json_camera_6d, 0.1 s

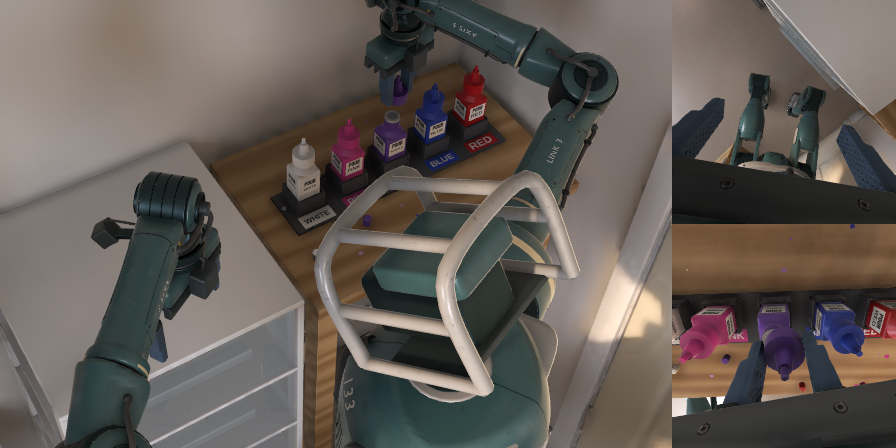R 99 -218 1723, -2 64 77, 73 -52 45, 35. L -184 111 1286, -3 64 77, 45 -68 59, 110. Base. Camera 1336, 3 -64 -77
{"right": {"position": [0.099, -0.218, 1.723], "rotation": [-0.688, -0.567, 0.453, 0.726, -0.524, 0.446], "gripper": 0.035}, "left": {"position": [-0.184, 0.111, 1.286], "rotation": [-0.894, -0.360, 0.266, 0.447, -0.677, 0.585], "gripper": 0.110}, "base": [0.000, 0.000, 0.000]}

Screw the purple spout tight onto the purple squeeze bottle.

{"right": {"position": [0.094, -0.207, 1.713], "rotation": [-0.741, -0.525, 0.418, 0.671, -0.560, 0.486], "gripper": 0.025}, "left": {"position": [-0.184, 0.111, 1.286], "rotation": [-0.894, -0.360, 0.266, 0.447, -0.677, 0.585], "gripper": 0.110}, "base": [0.000, 0.000, 0.000]}
